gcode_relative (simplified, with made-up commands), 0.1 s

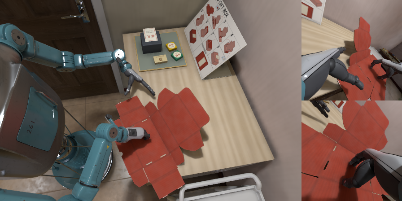R 479 -30 847, -1 0 -100, 100 10 -1, 55, tips 15 14 124, 22 80 126, 4 86 127. L 476 189 891, -19 -93 -30, -97 12 23, 96, tips 15 -3 125, 26 -144 96, 4 -154 101. Base. Camera 527 -261 1704, 4 45 -89, 100 -7 1

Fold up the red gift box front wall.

T1 G91 G1 X-0.2 Y0.2 Z5.0 A0.0 B-0.4 C0.0 S52.3
T1 M100 (index) -1.1 0.1 -1.1
T1 M100 (middle) 0.0 -2.0 -0.8
T2 G91 G1 X0.0 Y0.5 Z-0.1
